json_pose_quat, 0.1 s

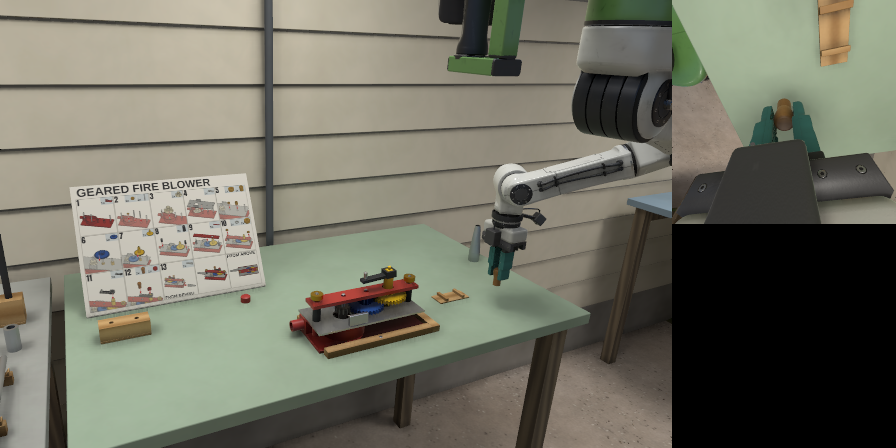R 664 -155 95, 0 0 -100, 100 -1 0, 22. Base. Camera -178 723 609, 84 -43 -33, -45 -89 4
{"arm": {"position": [0.664, -0.155, 0.095], "rotation": [0.002, 0.709, 0.705, -0.001], "gripper": 0.022}, "base": [0.000, 0.000, 0.000]}

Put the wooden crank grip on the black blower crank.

{"arm": {"position": [0.671, -0.103, 0.113], "rotation": [0.000, 0.709, 0.705, 0.000], "gripper": 0.011}}
